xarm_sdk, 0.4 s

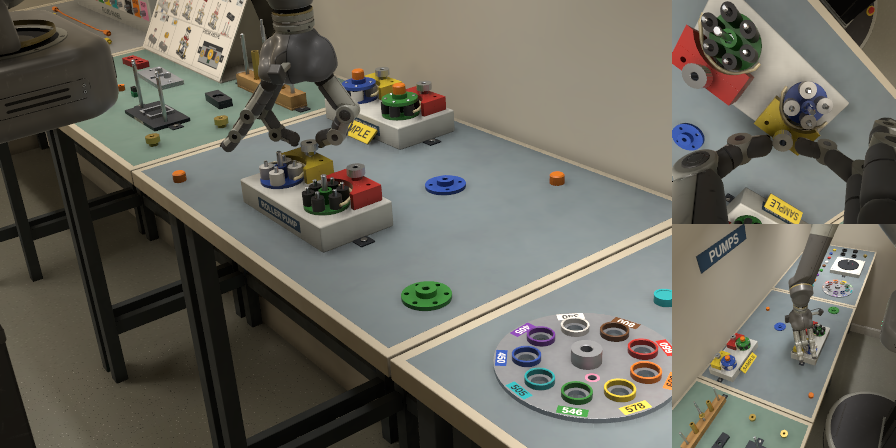R 479 73 84, 0 0 -100, -61 79 0, 26, tips 0 -26 158, 30 118 163, 0 23 160, -30 124 157. Base. Camera -175 -1113 602, 45 78 -44, 84 -54 -10
arm.set_servo_cartesian([478.6, 72.9, 84.1, -179.9, -0.1, -142.2])
arm.set_gripper_position(147)
arm.move_thumb(0.0, -26.3, 158.0)
arm.move_index(30.3, 118.0, 162.8)
arm.move_middle(0.0, 23.4, 160.1)
arm.move_ring(-30.3, 124.5, 157.1)
base.move(0.0, 0.0, 0.0)

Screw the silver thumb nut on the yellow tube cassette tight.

arm.set_servo_cartesian([477.9, 71.2, 83.7, -180.1, 0.2, -88.7])
arm.set_gripper_position(138)
arm.move_thumb(0.0, -23.7, 158.0)
arm.move_index(30.3, 122.5, 158.6)
arm.move_middle(0.0, 21.4, 160.0)
arm.move_ring(-30.3, 124.7, 156.9)
base.move(-0.1, 0.0, 0.0)
